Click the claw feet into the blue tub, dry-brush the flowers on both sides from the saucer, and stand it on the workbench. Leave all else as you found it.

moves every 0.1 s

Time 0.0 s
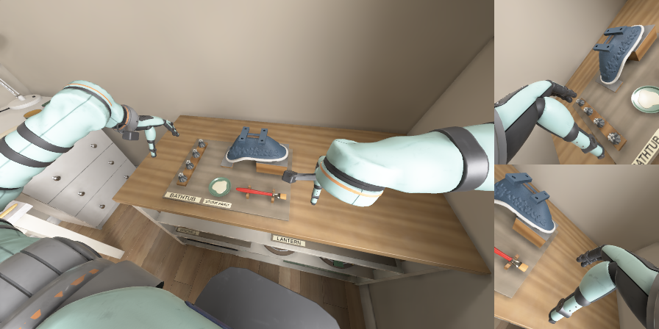C550 R536590302500600500540500592081t513490603i518589604m503590605e596524261 L431585340500600500460500408080t513510603i518411604m503410605e370564271 E523543

R501499499 L500498498
B499502494
L501498499 B495508480
R499498498 B490516463
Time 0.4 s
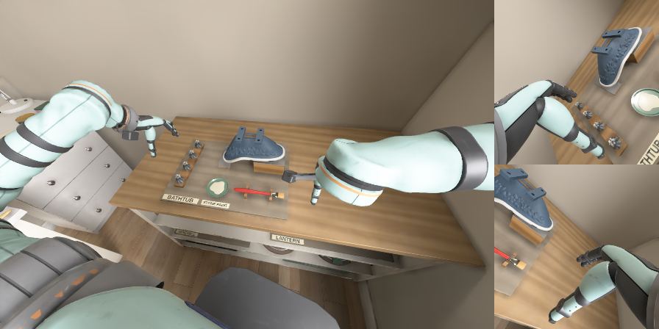C550 R536591303500600500540500592081t513490603i518589604m503590605e595524261 L430585340500600500460500408080t513510603i518411604m503410605e369564270 E523543

B487522449
B486524441
B486524441
B488521449
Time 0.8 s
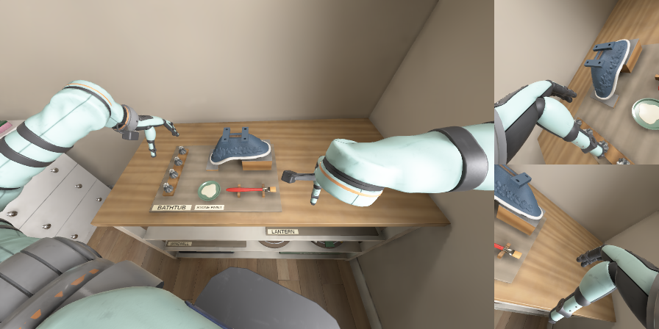C550 R536590303500600500540500592081t513490603i518589604m503590605e597524262 L431585340500600500460500408080t513510603i518411604m503410605e371564271 E523543

B491516463
B495508481
hold
hold
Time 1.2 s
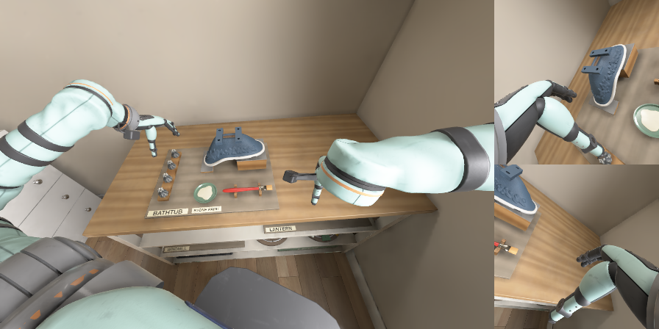C550 R537590303500600500540500592081t513490603i518589604m503590605e597524261 L432585340500600500460500408080t513510603i518411604m503410605e371563271 E523543

hold
hold
hold
E502500
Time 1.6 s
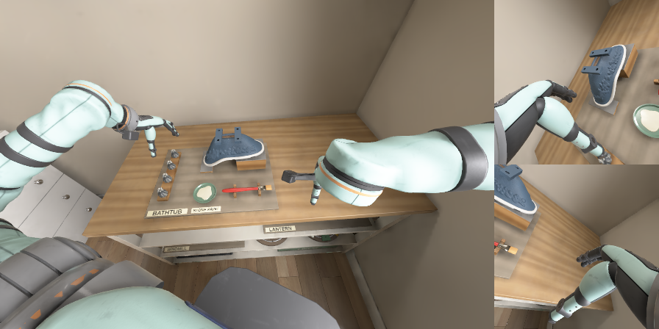C550 R536590302500600500540500592081t513490603i518589604m503590605e596524261 L431585340500600500460500408080t513510603i518411604m503410605e370564271 E523543

E509498
E516496
E516496
hold
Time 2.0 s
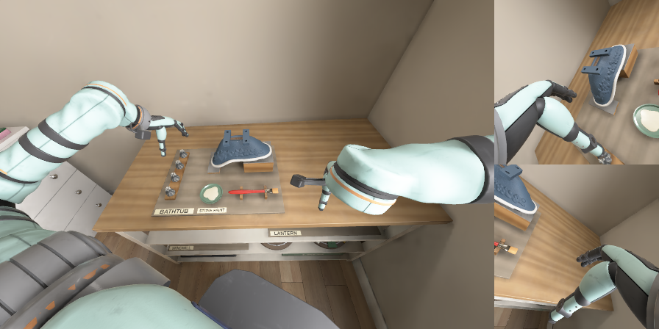C549 R541591300500600500545500589081t513490603i518589604m503590605e598525255 L437585344500600500455500411080t513510603i518411604m503410605e373564278 E527542

hold
hold
hold
hold
hold
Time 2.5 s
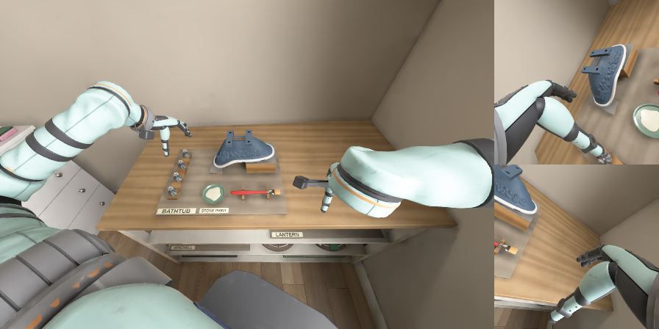C549 R541591300500600500546500589081t513490603i518589604m503590605e598525254 L439586344500600500454500411080t513510603i518411604m503410605e374564279 E527542

L496504496501501500500t500499501i500501501m500502500
L489513494501502500500t500493501i500507501m500507500
L480525490502504500500t500489501i500512501m500512500
L473535487504505499500t500485501i500510500m500512500
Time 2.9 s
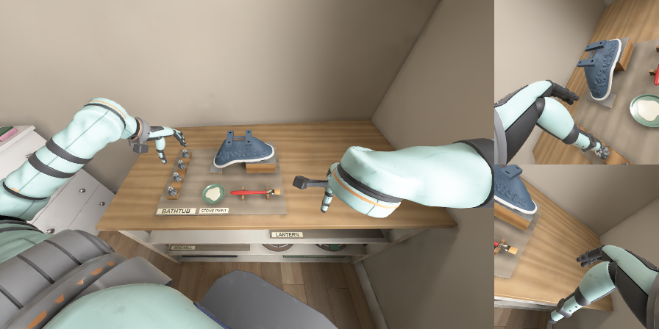C549 R541591299500600500546500589081t513490603i518589604m503590605e598525254 L432594342501600502450502413069t513502604i518421607m503419605e373573272 E527542

L468541485504505499500t500487500i500506499m500512500
L466543485504506500500t500488500i500507499m500512500e513547454
L468544486504506500500t500493500i500510500m500512500e518542458
L474544487503505500500t500494500i500511500m500505500e519533464
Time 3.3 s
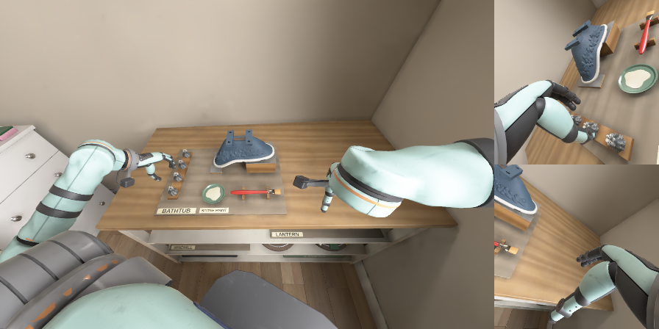C549 R541590300500600500546500589081t513490603i518589604m503590605e598525255 L418614336503600508443509418044t513489605i518431606m504434605e378594252 E527542

L482541491502503501500t500496500i500504500m500505500e519526475
L490536495501502501500i500504500e517521485
L496526497t500496499i500504499e513515493
L499516498t501481496i500515497m500507498
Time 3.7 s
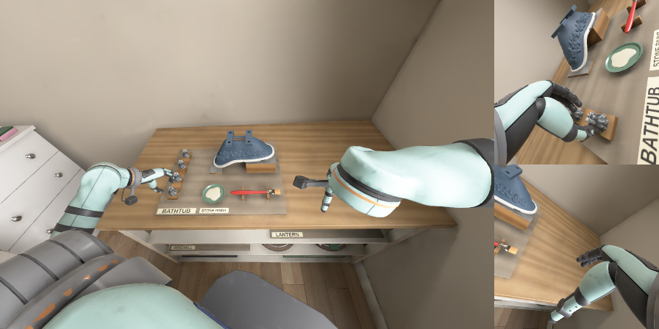C549 R541591300500600500546500589081t513490603i518589604m503590605e598525255 L414629335503600509441509420034t513484604i518438605m504437605e385604244 E527542

L500506499t500496500i500503500m500502500
Lt500503501i500497501m500499500
L501498499
Li500496500
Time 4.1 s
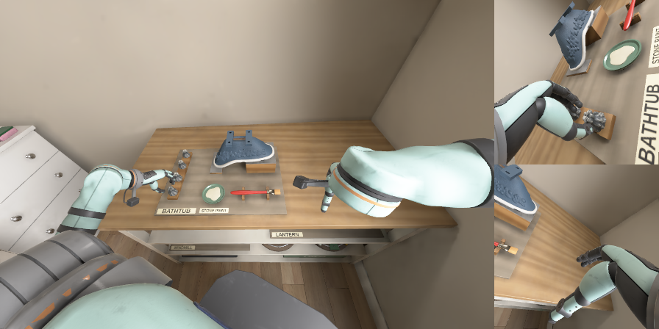C549 R541591300500600500546500589081t513490603i518589604m503590605e598525255 L414630335503600509441509420033t513483605i518438605m503437605e386605243 E527542

hold
hold
L500497498
L500496498
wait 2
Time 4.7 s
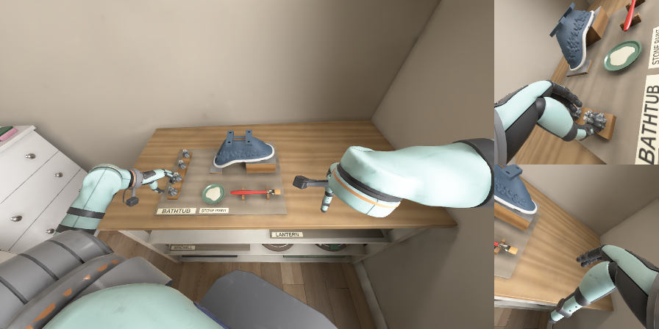C549 R541591300500600500546500589081t513490603i518589604m503590605e598525255 L414629334503600509441509420034t513484605i518437605m503437605e386604243 E527542

hold
L502506499t500493500i500504500m500505500
L503513499
L502513499i500504500
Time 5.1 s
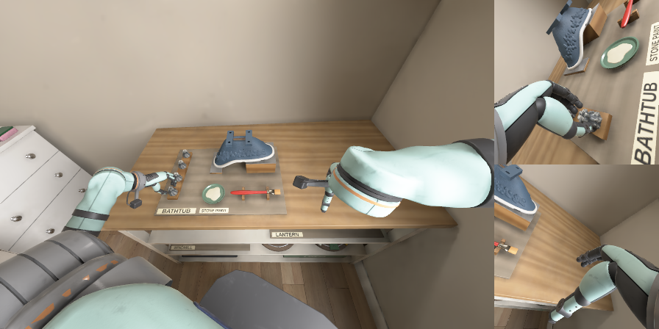C549 R541591300500600500546500589081t513490603i518589604m503590605e598525255 L414633335503600509441509420025t513479605i518440605m504441605e387606243 E527542

L501508499t500495500i500504500m500505500
L500504499t500496500i500504500
Lt500496500i500504500m500505500
Lt500495500i500504500m500505500
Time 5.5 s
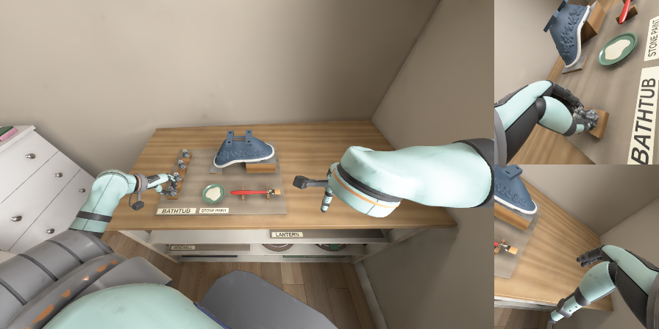C549 R541591300500600500546500589081t513490603i518589604m503590605e598525255 L414636335503600509441509420016t513474605i518445605m504446605e389607242 E527542

Lt500495500i500504500m500505500
Lt500499500i500504500m500505500
Lt500498499i500501500m500501500
Lt500493498i500503499m500501499
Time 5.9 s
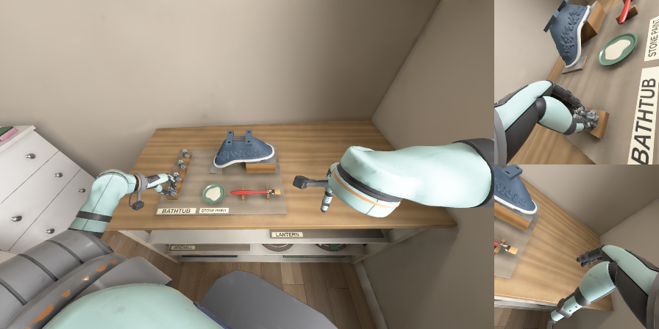C549 R541591300500600500546500589081t513490603i518589604m503590605e598525255 L414635335503600509441509420013t513474605i518447605m503449606e389607242 E527542

Lt501487496i500505498m500502498
Lt501486496i500507498m500504498
L501497499
L501494498i499507498m500505498
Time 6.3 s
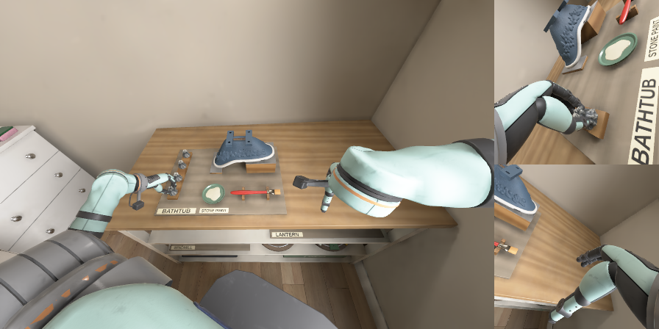C549 R541591300500600500546500589081t513490603i518589604m503590605e598525255 L414635335503600509441509420010t514471604i518447605m503448605e389607242 E527542

L500490498t500489496
L500486499
L502482500
L508473504e492492512
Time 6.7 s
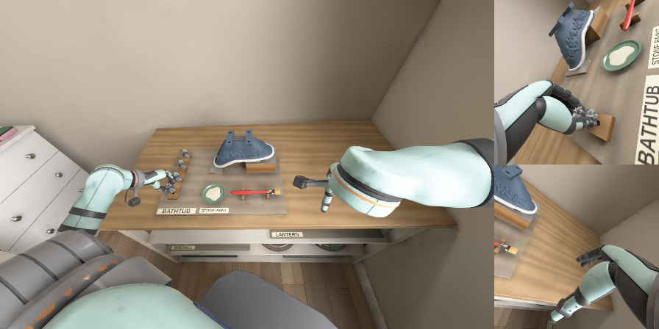C549 R541591300500600500546500589081t513490603i518589604m503590605e598525255 L415629335502600509441509420010t513471604i518447605m503448605e386604243 E527542

L517466509
L529465516
L538467522
L543468525e498488552
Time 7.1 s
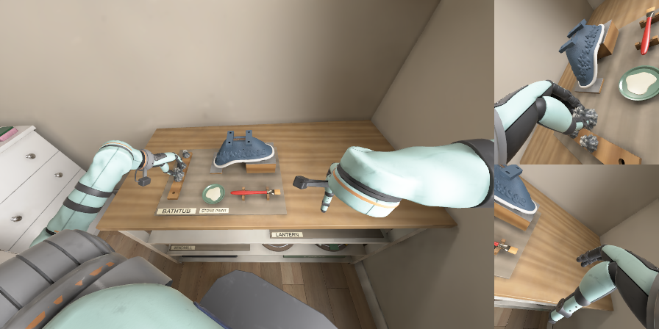C549 R541591300500600500546500589081t513490603i518589604m503590605e598525255 L429615343502600509441508420010t513471604i518447605m503448605e382599258 E527542

L544468525e503486555
L544468525e506482556
L544468525e510479555
L544468525e515477554
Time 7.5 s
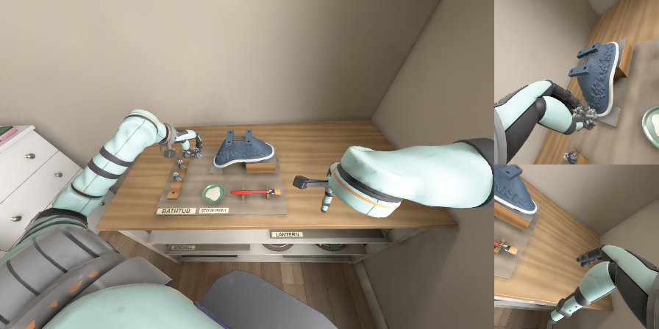C549 R541591299500600500546500589081t513490603i518589604m503590605e598525254 L448601354502600509441508420010t513470604i517447605m503448605e384590282 E527542

L544469525e521477552
L545473525e528482549
L547478527e535489546
L549487528e542497541
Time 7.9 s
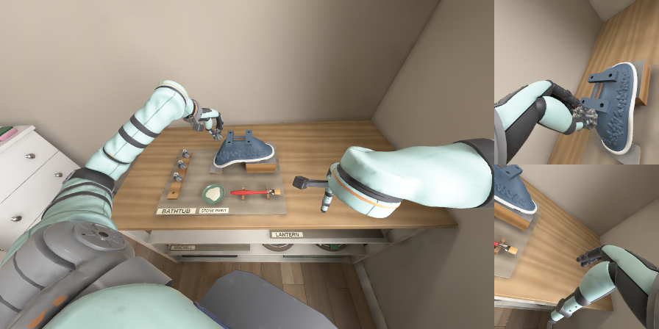C549 R541591299500600500546500589081t513490603i518589604m503590605e598525254 L465592365502600509441508419010t513470604i517447605m503448605e396581304 E527542

L550495529e548503536
L551499528e551505531
L549500526e551504526
L538499520
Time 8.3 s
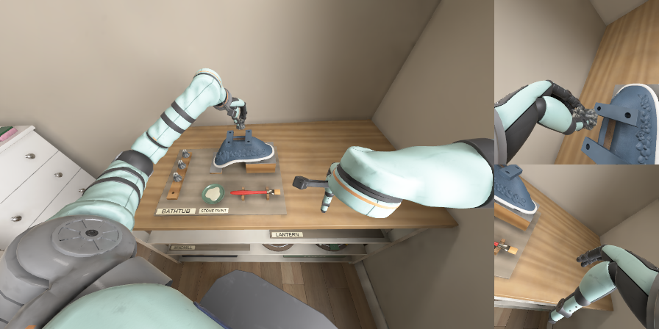C549 R541591299500600500546500589081t513490603i518589604m503590605e598524254 L486591377502600509441508419010t513470604i517447605m503448605e416582317 E527542

L526499512
L514500505t499490497m501505498
hold
hold
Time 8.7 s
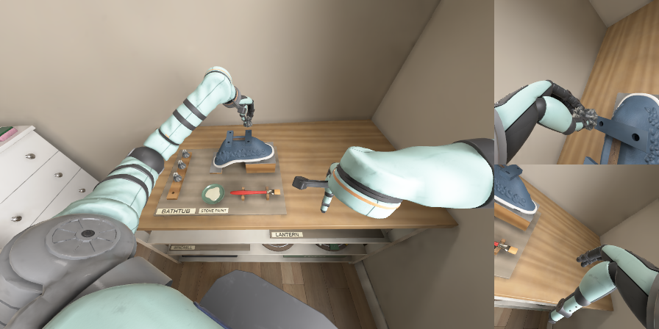C549 R541590299500600500546500589081t513490603i518589604m503590605e598524254 L493592381502600509441509420010t513471604i517448605m503448605e423582320 E527542

hold
hold
hold
L501506498
L501513498
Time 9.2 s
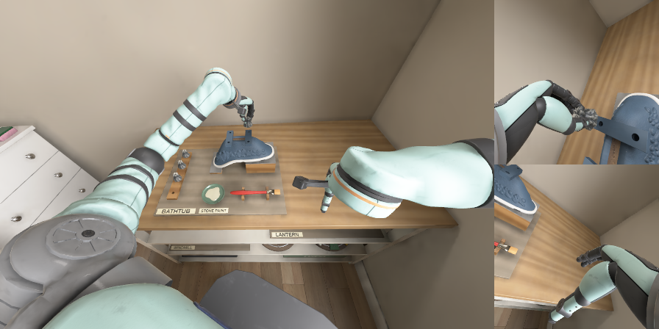C549 R541591299500600500546500589081t513490603i518589604m503590605e598524254 L493593381502600509441509420010t513471604i517448605m503448605e423582320 E527542

L500512498
L500507498
L501503498
L501502498
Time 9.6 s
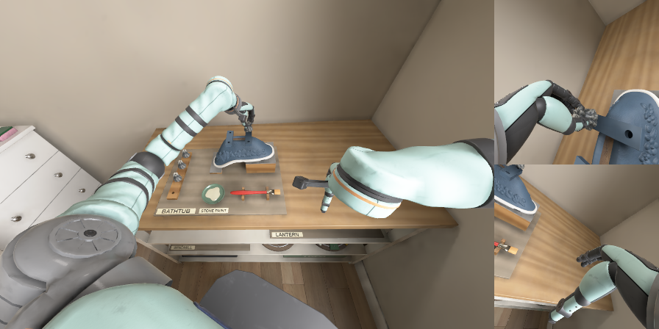C549 R541591299500600500546500589081t513490603i518589604m503590605e598524254 L493597381503600509441509420010t513471604i517448605m503448605e423585318 E527542

L500501499
hold
hold
hold
L501499498t501486495i500509496m501506497
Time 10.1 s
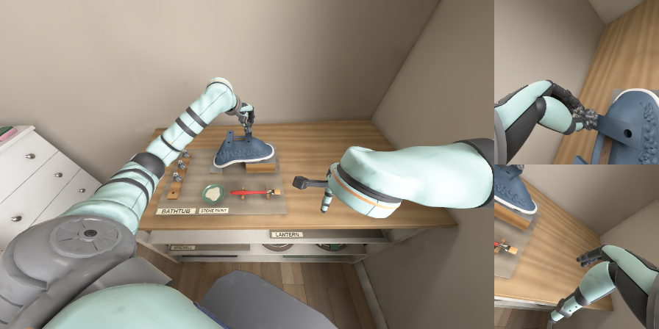C549 R541591299500600500546500589081t513490603i518589604m503590605e598524254 L493598381503600509441509420010t513471604i518448605m503448605e423585318 E527542

L501502498i500510496
L500503498t501485495
L500503499i499509497
L501504499
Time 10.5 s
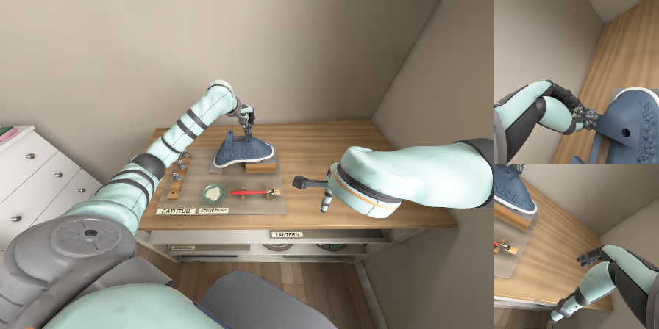C549 R541591299500600500546500589081t513490603i518589604m503590605e598524254 L493600381503600509441509420010t513471604i518449605m504448605e423586318 E527542

L500505498
L500507498
L500510499
L500512499
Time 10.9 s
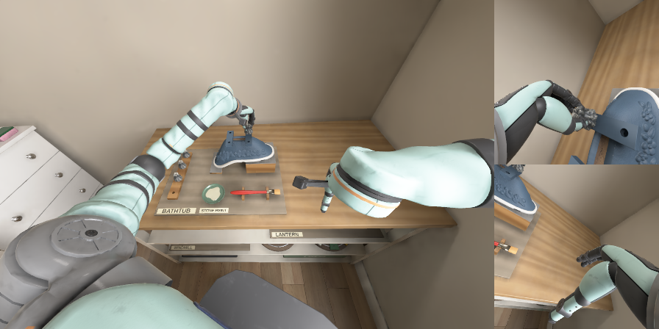C549 R541591300500600500546500589081t513490603i518589604m503590605e598525255 L493601382503599510441510420010t512470604i518448605m504447605e423587319 E527542

L500513500t503485494i499509497m500507498
L500515499
hold
L500500501499500500500
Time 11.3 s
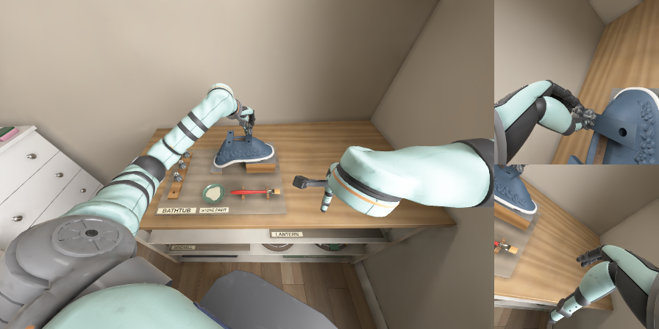C548 R541591300500600500546500589081t513490603i518589604m503590605e598525256 L493601382503599511441511420010t511469603i518447605m503445605e423587319 E527542

hold
hold
hold
hold
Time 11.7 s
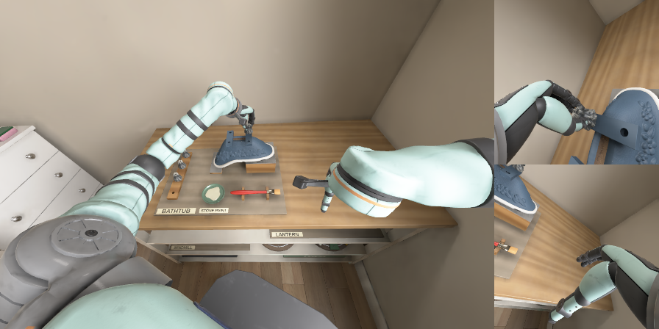C549 R541591300500600500546500589081t513490603i518589604m503590605e598525255 L493601382503599510441510420010t512470603i518448605m503447605e423587318 E527542

R500499499
L500498499
hold
L500499499
hold
L500498498
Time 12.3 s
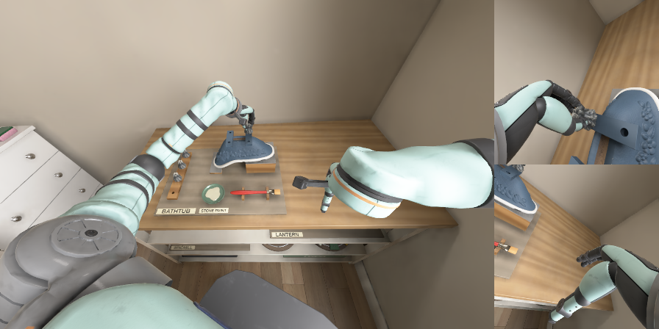C549 R541591299500600500546500589081t513490603i518589604m503590605e598524254 L493600381503599510441510420009t512470603i518447605m503447606e423586318 E527542

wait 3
Lt501486496i500508498m500506498
Lt501494498i500504499m500503499
Lt500501500i499500500m500499500
Li499499500
Lt500502500i500498500m500498500
Lt500502500i500498500m500498500
Lt500504500i500496500m500496500
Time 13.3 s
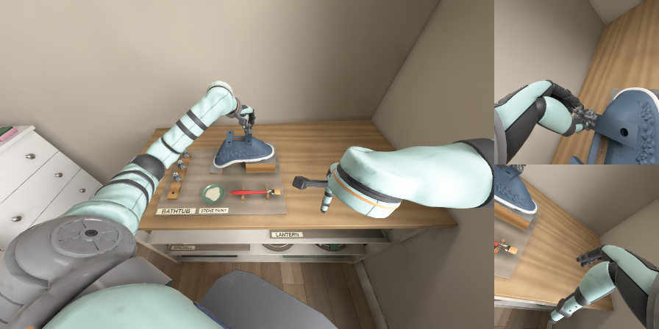C549 R541591299500600500546500589081t513490603i518589604m503590605e598524254 L493600381503599510441510420014t511472604i518445605m503444606e422586318 E527542

Lt501512501i500491500m500492500
hold
Li500496500
Li500499500
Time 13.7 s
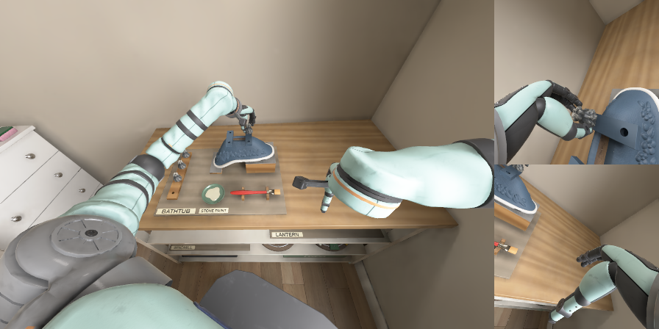C549 R541591299500600500546500589081t513490603i518589604m503590605e598524254 L493600381503599510441510420033t512483605i518437605m503437606e423586318 E527542

hold
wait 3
L500495499
L500491499500500501500
L496485497
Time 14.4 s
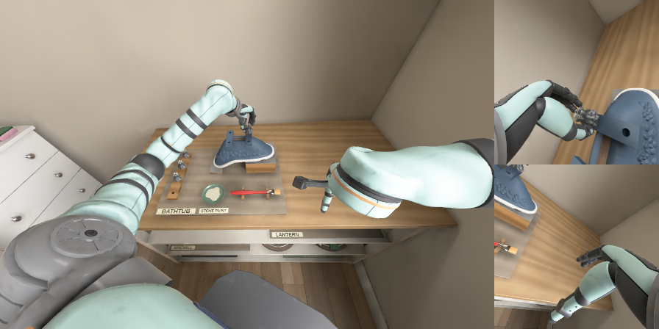C549 R541591299500600500546500589081t513490603i518589604m503590605e598524254 L493599381503599510441510420034t512484605i518437605m503437606e423585318 E527542

L490479494
L476483489
L461491483
L452497480499500500500
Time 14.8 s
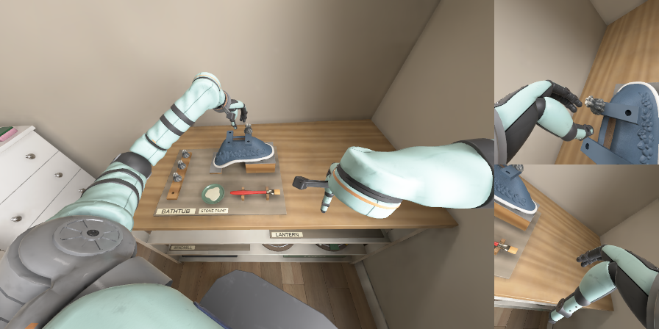C549 R541591299500600500546500589081t513490603i518589604m503590605e597524254 L482593377502599510441510420034t512484605i518437605m503436606e412582315 E527542

L448500479e457499473
L448504479
L449507479
L451513479
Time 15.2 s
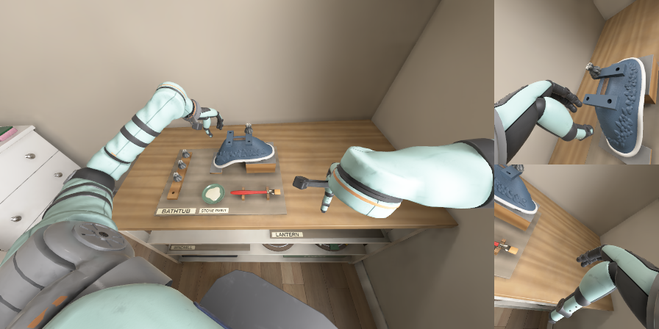C549 R541591299500600500546500589081t513490603i518589604m503590605e598525254 L460595369503599510441510420034t512484605i518437605m503436606e394582302 E527542

L452520480e473513459
L453524481e480519458
L454526481e484520457
L454528481
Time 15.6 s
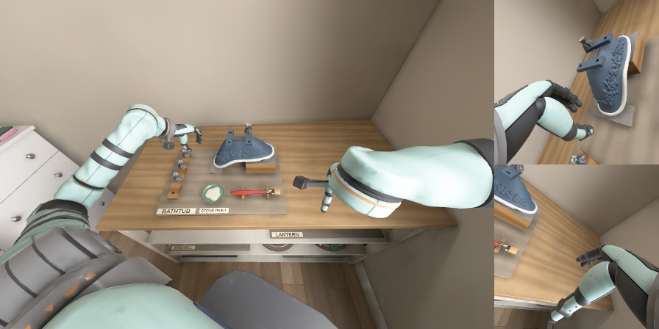C549 R541591299500600500546500589081t513490603i518589604m503590605e598525254 L442604362503599510441510420034t512484605i518437605m503436606e384589283 E527542

L453528481
L455527481
L458528482
L469530486e505517473
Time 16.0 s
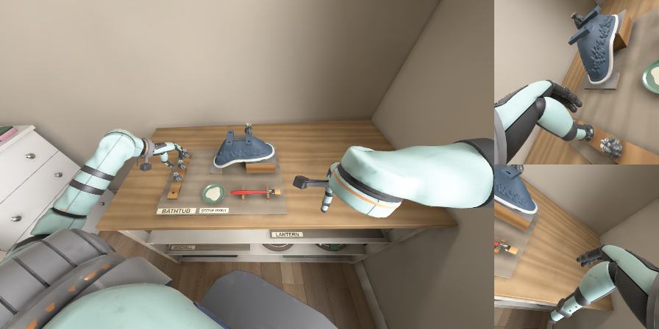C549 R541591299500600500546500589081t513490603i518589604m503590605e598525254 L420618354503600509441509420034t512484605i518437605m503436606e381595265 E527542

L481530492
L491525496
L498517498
L500508499
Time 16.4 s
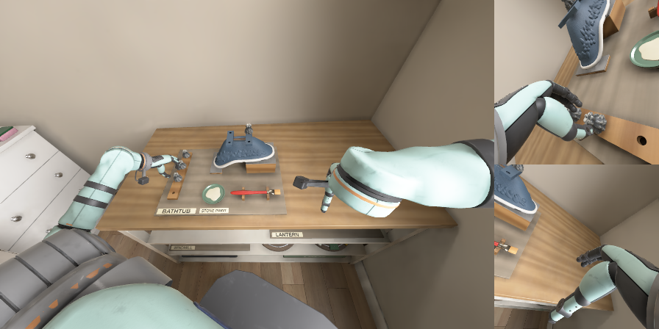C549 R541591300500600500546500589081t513490603i518589604m503590605e598525255 L415630352503600509441509420034t512484605i518437605m503436606e384601260 E527542

hold
hold
L501504498t500497500i500501500m500502500
L501509499501500500500t500493500i500505500m500506500
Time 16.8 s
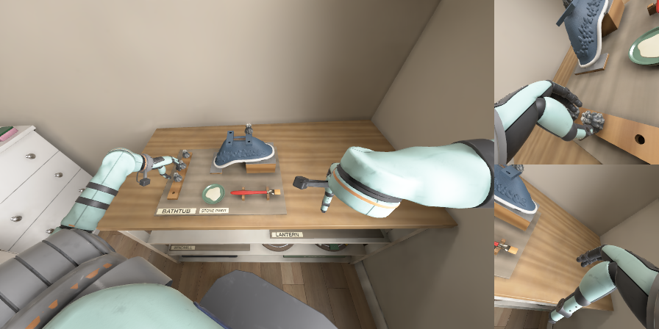C549 R541591300500600500546500589081t513490603i518589604m503590605e598525255 L415631352502600509441509420034t512483605i518437605m503437606e384602260 E527542

L500510499
L500508499t500494500i500505500m500506500
L500503499t500495500i500505500m500507499
L500500499t500495500i500505500m500507499
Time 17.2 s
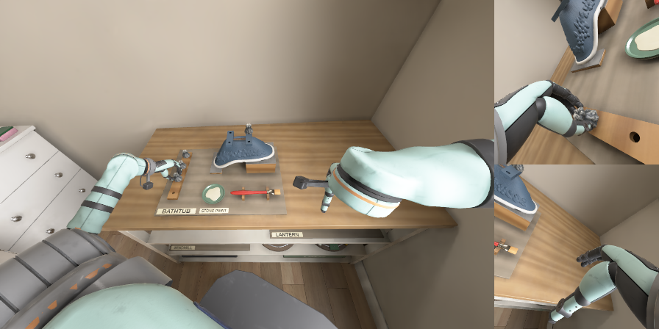C549 R541591300500600500546500589081t513490603i518589604m503590605e598525255 L415635352503599510441509420021t512477605i518442605m503443606e386604259 E527542

Lt500495500i500506500m500506500
Lt500495500i500506500m500505500
Lt500500499i500506500m501500500
Lt501495498i500502499m501502499
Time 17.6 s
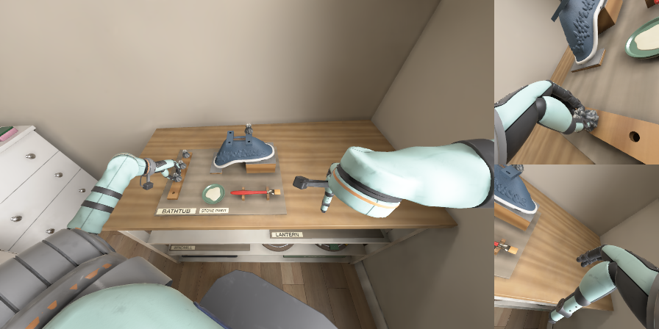C549 R541591300500600500546500589081t513490603i518589604m503590605e598525255 L415635352503599510441509420012t512474605i518448606m503449606e386604259 E527542

Lt501490497i500504498m501503498
Lt501486496i500505497m500504498
Lt501490497i500505498
L501497499
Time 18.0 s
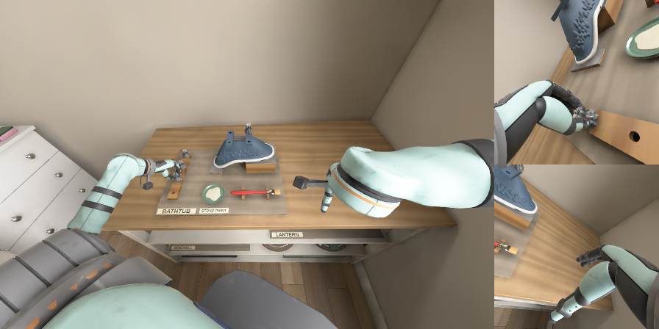C549 R541591300500600500546500589081t513490603i518589604m503590605e598525255 L415636352503599510441509420010t513472604i518448605m503449605e386604259 E527542

L501494499i499505499
L500490499t500492498
L500485498
L502480499e495494505
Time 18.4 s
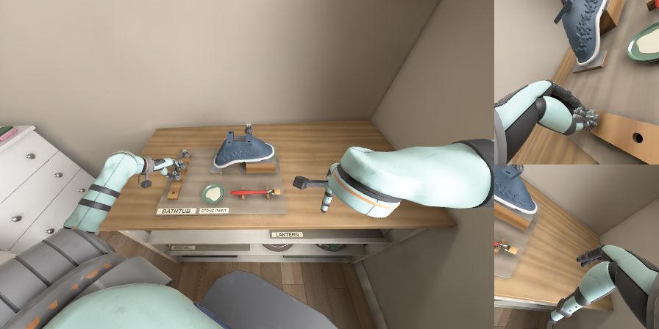C549 R541591300500600500546500589081t513490603i518589604m503590605e598525255 L415632352502599510441509420010t513472604i518448605m503449605e385602260 E527542

L509471503e494490512
L518462508e492484521
L529458514e495481531
L538459518e499480540
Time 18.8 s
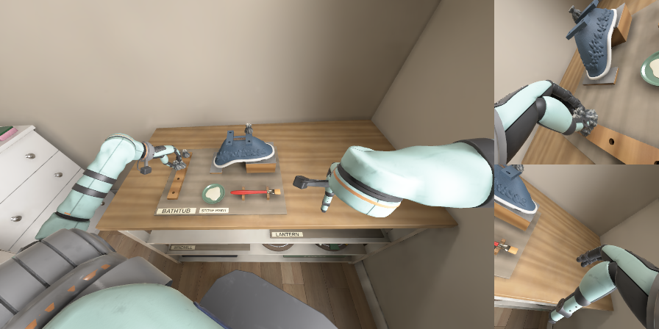C549 R541591300500600500546500589081t513490603i518589604m503590605e598525255 L420620355502599510441509420010t513472605i518448605m503449605e382596268 E527542

L542460520e503478544
L543460520e507476546
L542459520t500489497i500506498e511474547
L543461521t501488496i500507497m500505498e516475546
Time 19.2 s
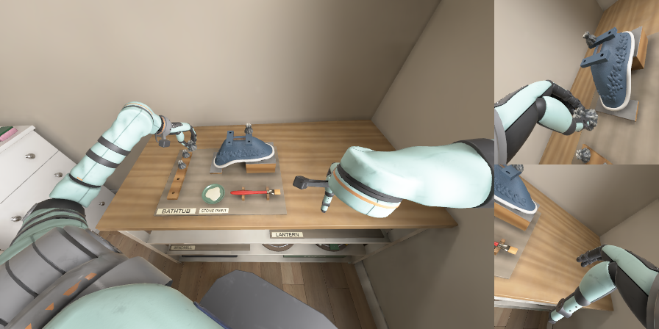C549 R541591299500600500546500589081t513490603i518589604m503590605e598525254 L441601365502600509441509419010t513472605i518448605m503449605e384585288 E527542

L546469522e523480545
L548478523e531487543
L550488524i499507498e539497540
L551496524e543504536
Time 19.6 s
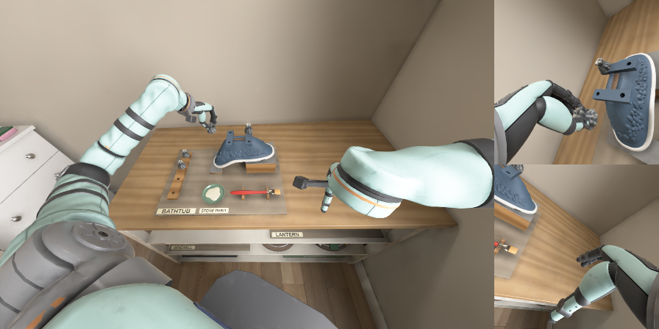C549 R541591299500600500546500589081t513490603i518589604m503590605e598525254 L461591375502600509441509419010t513471604i518449605m503449605e397578307 E527542

L541499519e537506526
L529499512
L515499505
Lt500491497i500506498
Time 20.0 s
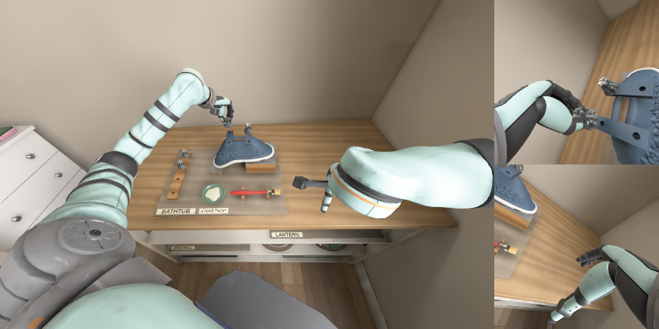C549 R541591299500600500546500589081t513490603i518589604m503590605e597524254 L474592382502600509441509419010t513471604i518448605m503449605e408579314 E527542

Lt500493498m501504499
Li500505499
Lt500492498
Lm500504498
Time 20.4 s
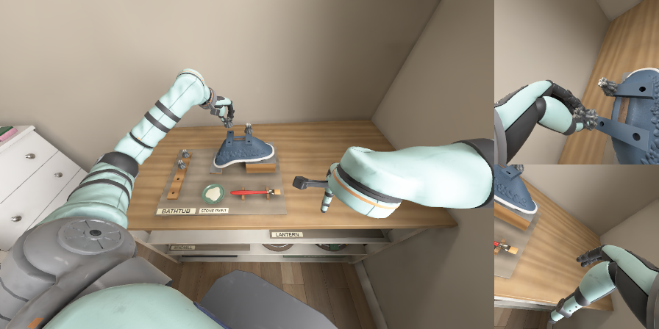C549 R541591299500600500546500589081t513490603i518589604m503590605e598525254 L474592382502599510441509420010t513472605i518449605m504449606e409579314 E527542

hold
L500499498
hold
hold
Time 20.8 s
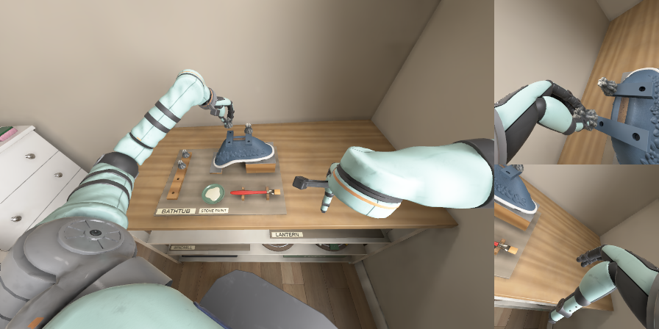C549 R541591299500600500546500589081t513490603i518589604m503590605e598524254 L474592382502599510441509420010t513472605i518449605m503449605e408580314 E527542

hold
L501506498
L501513498
L501511499
